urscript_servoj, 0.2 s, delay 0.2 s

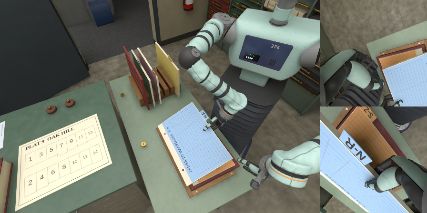R joints 96 22 -110 109 -150 94 118, 419 -71 979, 83 -44 -34, -30 18 -94, 5, tips 13 30 105, 18 48 106, 5 48 105. L joints 90 42 -85 57 155 -110 157, 546 126 1109, -20 -76 -62, 18 -65 74, 30, tips 12 -18 104, 17 -60 105, 3 -60 105. Torso joints 357. Base. Camera 860 62 1736, -45 -43 -78, -60 80 -9
servoj([1.6727, 0.3798, -1.9282, 1.8980, -2.6108, 1.6326, 2.0538]) # right
rq_move(239) # right
set_thumb([0.013, 0.030, 0.105]) # right
set_index([0.018, 0.048, 0.106]) # right
set_middle([0.005, 0.048, 0.105]) # right
servoj([1.5769, 0.7256, -1.4810, 0.9970, 2.7128, -1.9195, 2.7372]) # left
rq_move(161) # left
set_thumb([0.012, -0.018, 0.104]) # left
set_index([0.017, -0.060, 0.105]) # left
set_middle([0.003, -0.060, 0.105]) # left
set_torso([0.357])
set_base([0.000, 0.000, 0.0000])

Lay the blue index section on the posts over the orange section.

servoj([1.7196, 0.2182, -2.0450, 1.8679, -2.6634, 1.6921, 2.2016]) # right
rq_move(255) # right
set_thumb([0.017, 0.063, 0.087]) # right
set_index([0.016, 0.026, 0.095]) # right
set_middle([0.004, 0.036, 0.099]) # right
servoj([1.5783, 0.7265, -1.4809, 0.9977, 2.7139, -1.9203, 2.7382]) # left
set_middle([0.004, -0.061, 0.105]) # left
set_base([0.000, 0.000, 0.0005])
